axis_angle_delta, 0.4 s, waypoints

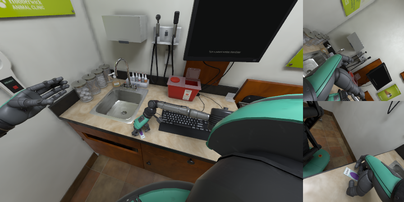R 406 -154 7, -11 0 -99, 6 100 -1, 25, tips 16 19 107, 17 75 107, 6 44 75, -10 40 66, -22 39 60. L 452 100 415, -17 -97 15, -98 17 -1, 96, tips 15 12 123, 21 -106 124, 4 -106 125, -13 -107 122, -28 -104 102. Camera 78 -40 607, 64 -36 -67, -48 -88 1

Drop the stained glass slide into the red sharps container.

right position: 0.0 0.0 -1.5; gripper: 2.5; thumb: 0.0 0.0 0.0; index: 0.0 0.0 0.0; middle: 0.0 0.0 0.0; ring: 0.0 0.0 0.0; little: 0.0 0.0 0.0
left position: 0.0 0.0 0.0
